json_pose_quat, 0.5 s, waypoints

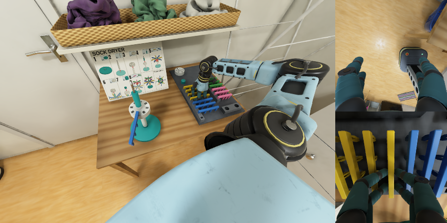R 383 -496 49, 1 5 -100, -94 34 1, 10, tips 19 -13 131, 19 13 131, -19 13 132, -19 -13 131. L 353 378 237, 0 0 -100, 0 -100 0, 112, tips 19 66 131, 19 -66 131, -19 -66 131, -19 66 131. Base. Head -38 54. Camera 110 -45 572, 46 -36 -81, -62 -79 0
{"right": {"position": [0.383, -0.496, 0.049], "rotation": [0.018, -0.573, 0.820, 0.016], "gripper": 0.010, "thumb": [0.019, -0.013, 0.131], "index": [0.019, 0.013, 0.131], "middle": [-0.019, 0.013, 0.132], "ring": [-0.019, -0.013, 0.131]}, "left": {"position": [0.353, 0.378, 0.237], "rotation": [0.001, 1.000, 0.000, -0.001], "gripper": 0.112, "thumb": [0.019, 0.066, 0.131], "index": [0.019, -0.066, 0.131], "middle": [-0.019, -0.066, 0.131], "ring": [-0.019, 0.066, 0.131]}, "base": [0.000, 0.000, 0.000], "head": [-0.663, 0.943]}

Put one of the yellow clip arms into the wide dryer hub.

{"right": {"position": [0.385, -0.493, 0.072], "rotation": [0.017, -0.573, 0.819, 0.017], "gripper": 0.000, "thumb": [0.019, 0.004, 0.123], "index": [0.019, -0.012, 0.118], "middle": [-0.019, -0.014, 0.117], "ring": [-0.019, 0.014, 0.117]}}
